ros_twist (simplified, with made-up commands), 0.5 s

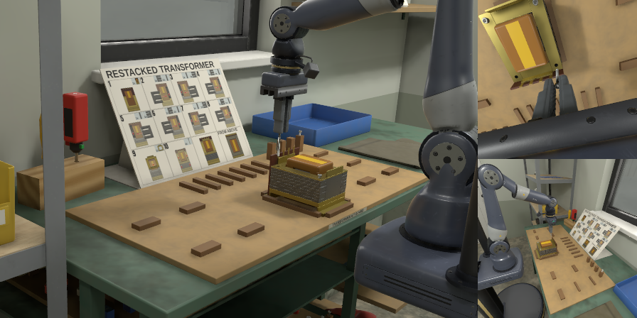R 422 67 1062, 0 2 -100, 0 100 2, 8. Base. Camera -356 1169 1375, 60 -75 -28, -77 -64 6

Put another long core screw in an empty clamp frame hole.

twist: {linear: {x: -0.002, y: -0.002, z: -0.053}, angular: {x: 0.00, y: 0.00, z: 0.00}}
gripper: {position: 0.008}
cmd_vel: {linear: {x: 0.000, y: 0.000}, angular: {z: 0.000}}
